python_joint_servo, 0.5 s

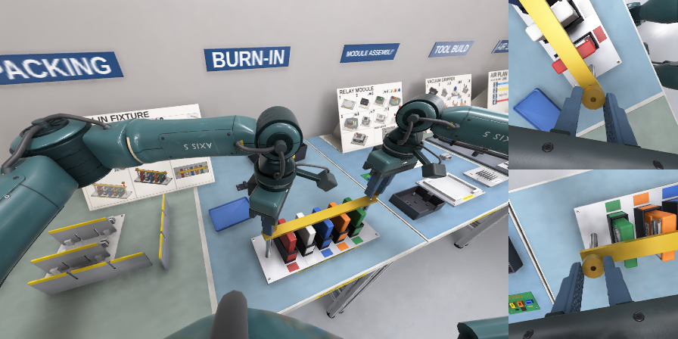R joints 109 71 -106 107 -84 90 -159, 423 -360 148, 1 -1 -100, -26 97 -1, 25. L joints 94 5 -85 101 -85 94 157, 341 -66 159, -1 -1 -100, -87 50 0, 27. Torso joints 404. Base. Camera 114 -8 484, 78 -8 -62, -10 -100 0
right.servo_j([1.905, 1.236, -1.852, 1.869, -1.472, 1.572, -2.784])
right.gripper.move(0.025)
left.servo_j([1.639, 0.081, -1.483, 1.765, -1.476, 1.639, 2.741])
left.gripper.move(0.027)
torso.move(0.404)
base.move(0.000, 0.000, 0.000)

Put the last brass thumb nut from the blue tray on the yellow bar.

right.servo_j([1.891, 1.239, -1.859, 1.868, -1.479, 1.556, -2.787])
right.gripper.move(0.012)
left.servo_j([1.639, 0.079, -1.483, 1.761, -1.475, 1.640, 2.739])
left.gripper.move(0.012)
